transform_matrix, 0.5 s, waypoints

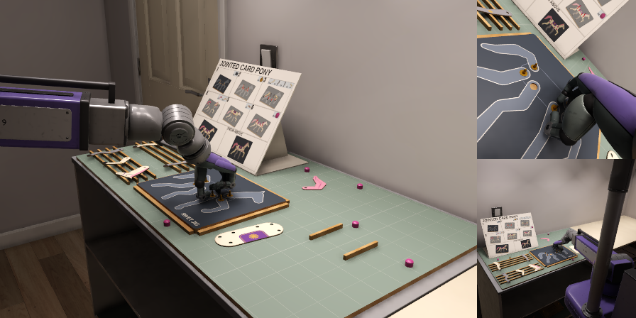R 666 -18 19, 0 0 -100, 92 39 0, 5, tips 18 31 104, 18 66 105, 7 36 84, -8 32 78, -18 32 70. Base. Camera 326 -933 452, 38 86 -33, 91 -41 0
matrix: -0.391 0.920 -0.002 0.666 0.920 0.391 0.001 -0.018 0.002 -0.001 -1.000 0.019; gripper: 0.005; thumb: 0.018 0.031 0.104; index: 0.018 0.066 0.105; middle: 0.007 0.036 0.084; ring: -0.008 0.032 0.078; little: -0.018 0.032 0.070
base: 0.000 0.000 0.000

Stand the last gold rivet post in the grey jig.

matrix: -0.261 0.965 -0.002 0.670 0.965 0.261 0.001 0.012 0.002 -0.002 -1.000 0.048; gripper: 0.006; middle: 0.006 0.036 0.086; little: -0.018 0.033 0.071
